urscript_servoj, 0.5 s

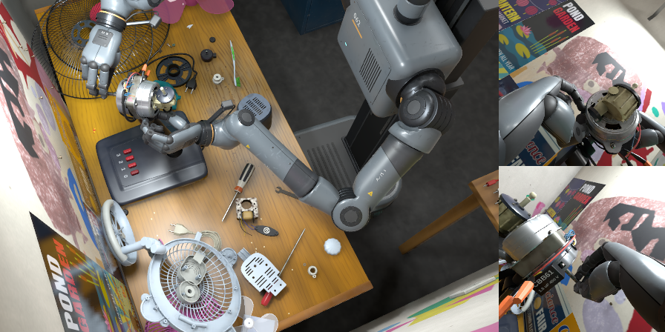R joints 82 50 -53 71 107 -43 -27, 766 -62 400, 36 37 -86, 46 73 50, 2, tips 17 38 123, 24 56 125, 6 55 124, -14 43 56. L joints 41 33 -39 106 131 48 -11, 697 21 369, 70 -66 27, -59 -75 -30, 0, tips 17 -36 107, 25 -58 109, 6 -43 75, -13 -40 67. Torso joints 593. Base. Camera 676 587 1384, -16 -35 -93, -94 33 4
servoj([1.4226, 0.8643, -0.9220, 1.2403, 1.8610, -0.7512, -0.4702]) # right
rq_move(250) # right
set_thumb([0.017, 0.038, 0.123]) # right
set_index([0.024, 0.056, 0.125]) # right
set_middle([0.006, 0.055, 0.124]) # right
set_ring([-0.014, 0.043, 0.056]) # right
servoj([0.7082, 0.5809, -0.6751, 1.8418, 2.2859, 0.8452, -0.1966]) # left
rq_move(255) # left
set_thumb([0.017, -0.036, 0.107]) # left
set_index([0.025, -0.058, 0.109]) # left
set_middle([0.006, -0.043, 0.075]) # left
set_ring([-0.013, -0.040, 0.067]) # left
set_torso([0.593])
set_base([0.000, 0.000, 0.0000])

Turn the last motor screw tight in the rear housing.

servoj([1.4226, 0.8607, -0.9204, 1.2353, 1.8640, -0.7526, -0.4749]) # right
rq_move(255) # right
set_thumb([0.020, 0.054, 0.117]) # right
set_index([0.023, 0.045, 0.120]) # right
set_middle([0.006, 0.051, 0.122]) # right
set_ring([-0.013, 0.043, 0.056]) # right
servoj([0.7154, 0.5723, -0.6767, 1.8286, 2.2834, 0.8433, -0.1948]) # left
rq_move(253) # left
set_thumb([0.017, -0.034, 0.108]) # left
set_index([0.025, -0.050, 0.108]) # left
set_middle([0.006, -0.044, 0.075]) # left
set_base([0.000, 0.000, -0.0005])
